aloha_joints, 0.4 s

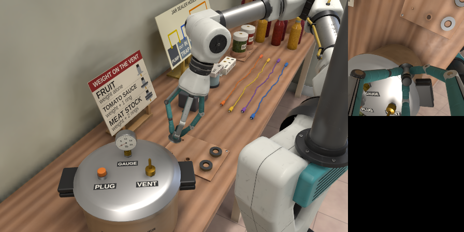R joints 119 45 -106 124 -74 65 61, 385 -23 234, 9 30 -95, -96 -22 -16, 16, tips 0 -13 198, 13 7 198, -13 7 199. Torso joints 340. Camera -148 408 822, 62 -49 -61, -62 -78 0
[2.076, 0.793, -1.852, 2.170, -1.291, 1.128, 1.064, 0.09, 0.000, -0.013, 0.198, 0.013, 0.007, 0.198, -0.013, 0.007, 0.199, 0.340]

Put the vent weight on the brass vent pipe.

[2.180, 0.416, -1.765, 2.007, -1.089, 1.253, 1.204, 0.01, 0.000, -0.003, 0.194, -0.004, 0.000, 0.192, 0.003, -0.002, 0.192, 0.342]
